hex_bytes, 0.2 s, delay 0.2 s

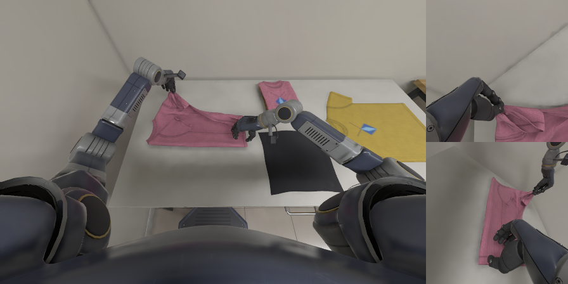R 133 555 339, 0 100 0, -94 0 34, 35, tips 15 22 124, 21 72 125, 4 72 125, -13 73 121, -28 75 109. L -199 484 575, 0 99 13, 0 13 -99, 0, tips 16 -41 125, 21 -47 125, 8 -50 127, -12 -47 121, -27 -49 109. Base. Head 0 60. Camera 1407, 0 87 50, 100 0 0

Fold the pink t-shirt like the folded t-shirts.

800800800800800800A2D800800800800800800800800800800800800800800800800800800800800800FFF800800800800800800800800800800800800800800800800800800800800
